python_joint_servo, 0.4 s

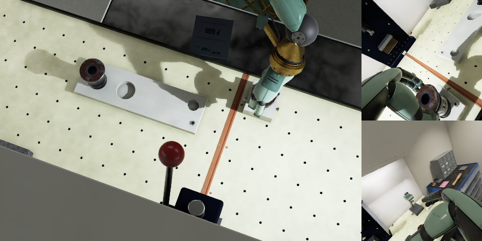R joints 158 17 77 114 82 44 -14, 336 112 440, 23 90 -36, 96 -28 -9, 81, tips 13 -10 103, 18 89 104, 3 90 105. L joints 116 24 -63 95 102 -49 -95, 296 505 84, -11 -8 -99, -82 -56 13, 44, tips 13 -7 105, 18 -64 105, 3 -63 105. Torso joints 774. Camera 574 786 1182, -9 -27 -96, -91 42 -3
right.servo_j([2.762, 0.303, 1.345, 1.981, 1.436, 0.776, -0.242])
right.gripper.move(0.081)
right.move_thumb(0.013, -0.010, 0.103)
right.move_index(0.018, 0.089, 0.104)
right.move_middle(0.003, 0.090, 0.105)
left.servo_j([2.029, 0.426, -1.108, 1.665, 1.778, -0.863, -1.661])
left.gripper.move(0.044)
left.move_thumb(0.013, -0.007, 0.105)
left.move_index(0.018, -0.064, 0.105)
left.move_middle(0.003, -0.063, 0.105)
torso.move(0.774)

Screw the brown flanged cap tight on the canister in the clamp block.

right.servo_j([2.759, 0.309, 1.341, 1.986, 1.431, 0.773, -0.241])
left.servo_j([1.950, 0.759, -1.064, 1.111, 1.431, -1.358, -2.013])
left.gripper.move(0.029)
left.move_thumb(0.015, -0.041, 0.097)
left.move_index(0.017, -0.046, 0.101)
left.move_middle(0.003, -0.055, 0.103)
